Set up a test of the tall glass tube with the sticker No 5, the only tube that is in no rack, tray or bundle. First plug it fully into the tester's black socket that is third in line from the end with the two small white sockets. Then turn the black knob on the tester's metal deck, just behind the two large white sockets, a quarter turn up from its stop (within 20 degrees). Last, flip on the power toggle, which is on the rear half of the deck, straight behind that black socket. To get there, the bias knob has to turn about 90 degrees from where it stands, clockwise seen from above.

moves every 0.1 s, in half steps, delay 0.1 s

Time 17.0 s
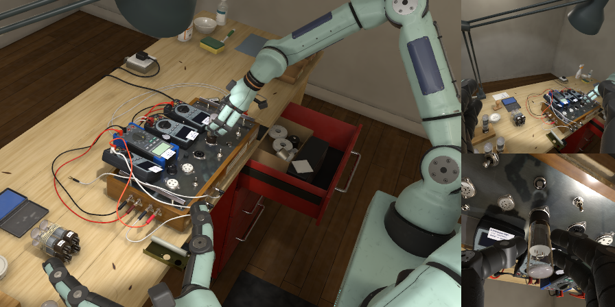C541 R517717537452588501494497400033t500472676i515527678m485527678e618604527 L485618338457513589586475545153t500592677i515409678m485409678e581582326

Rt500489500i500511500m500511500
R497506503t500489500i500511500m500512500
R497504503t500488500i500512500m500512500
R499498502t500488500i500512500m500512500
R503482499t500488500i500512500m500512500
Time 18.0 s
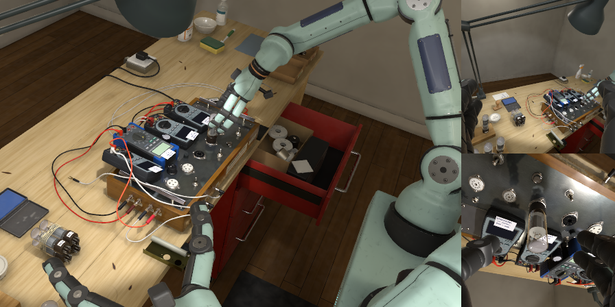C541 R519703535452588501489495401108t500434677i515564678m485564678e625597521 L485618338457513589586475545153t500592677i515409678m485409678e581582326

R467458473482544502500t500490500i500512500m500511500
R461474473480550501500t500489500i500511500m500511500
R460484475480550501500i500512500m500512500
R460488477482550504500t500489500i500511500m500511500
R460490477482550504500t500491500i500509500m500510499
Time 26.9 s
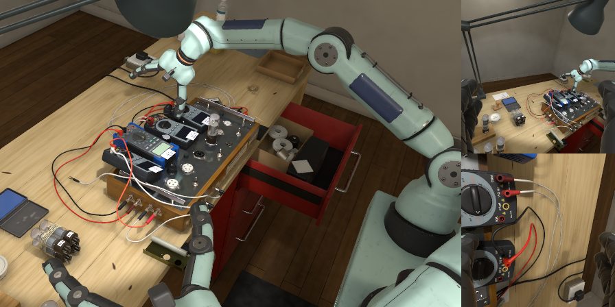C541 R470712560458588521421453540152t500408677i515591678m485591678e576632510 L485618338457513589586475545153t500592677i515409678m485409678e581582326

R497520503
R500512500
R504508499
R505504498
R508504496
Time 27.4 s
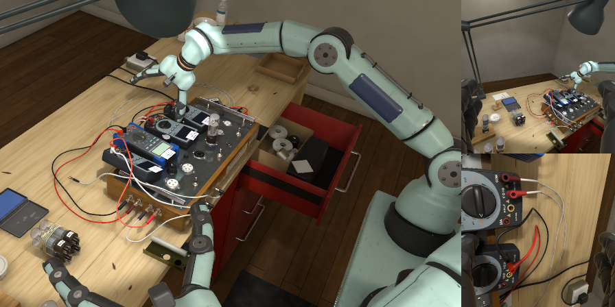C541 R471716559457588521422452540152t500408677i515591678m485591678e576631510 L485618338457513589586475545153t500592677i515409678m485409678e581582326

R508502496
R508504496t500498499
Rt500496498
hold
R492500504
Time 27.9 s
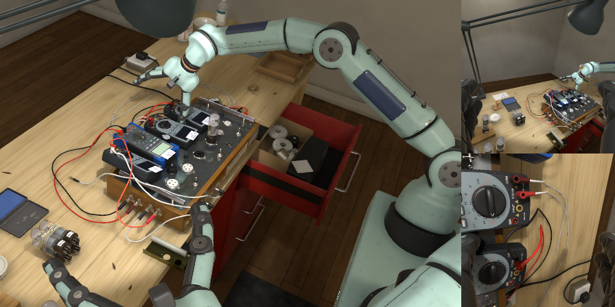C541 R474716558457588521422452540152t500410677i515591678m485591678e578628510 L485618338457513589586475545153t500592677i515409678m485409678e581582326

R492496505t500497498
R492496505
Rt500500501
Rt500501501
hold
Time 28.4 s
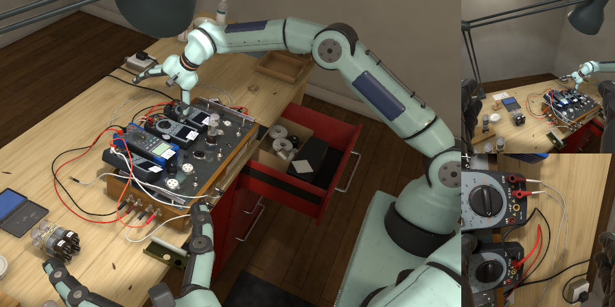C541 R473715558458588521421453540152t500407676i515591678m485591678e577629510 L485618338457513589586475545153t500592677i515409678m485409678e581582326

R495500502
R495486502
R497468501
R503446499501500498500
R510430495
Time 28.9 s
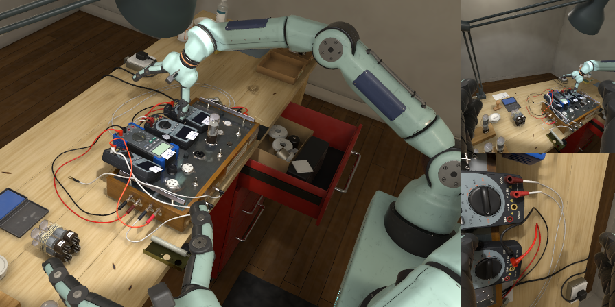C541 R473709558458588521421453540152t500408677i515591678m485591678e579626509 L485618338457513589586475545153t500592677i515409678m485409678e581582326

R521418490499500496500
R528416487498500495500
R531420486498498495500
R531430486498498495500
R521444489498500495500
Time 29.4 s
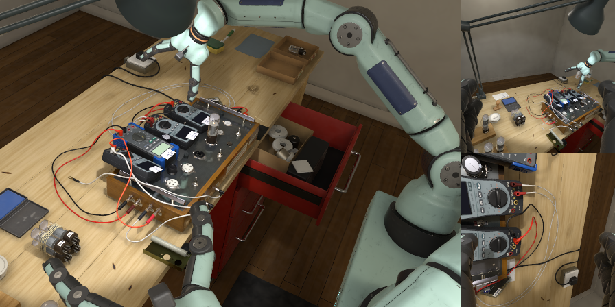C541 R480687554460589520420455539152t500408677i515591678m485591678e587612506 L485618338457513589586475545153t500592677i515409678m485409678e581582326

R515462493498500495500
R505482498
hold
hold
hold
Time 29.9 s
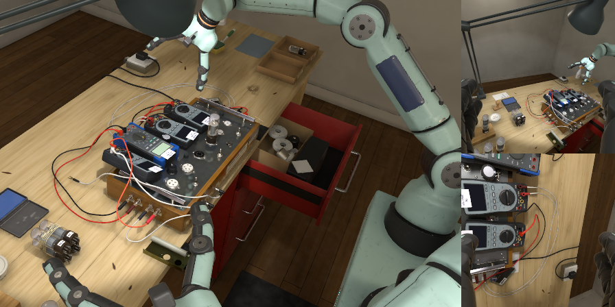C541 R484680553462590519419457540152t500408677i515591678m485591678e589610505 L485618338457513589586475545153t500592677i515409678m485409678e581582326

hold
hold
hold
hold
hold
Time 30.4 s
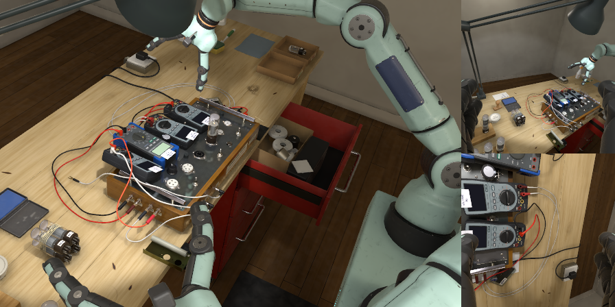C541 R484680553462590519419457540152t500408677i515591678m485591678e588610505 L485618338457513589586475545153t500592677i515409678m485409678e581582326

hold
hold
hold
hold
hold
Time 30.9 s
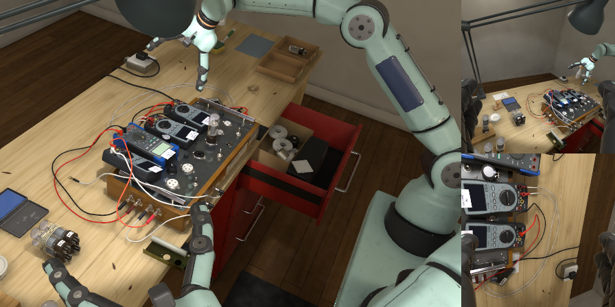C541 R484680553462590519419457540152t500408677i515591678m485591678e588610505 L485618338457513589586475545153t500592677i515409678m485409678e581582326

hold
hold
hold
hold
hold
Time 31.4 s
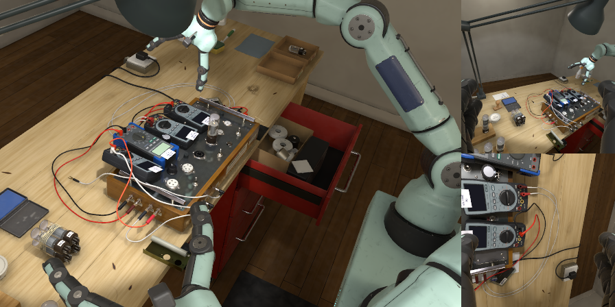C541 R484680553462590519419457540152t500408677i515591678m485591678e588610505 L485618338457513589586475545153t500592677i515409678m485409678e581582326

done
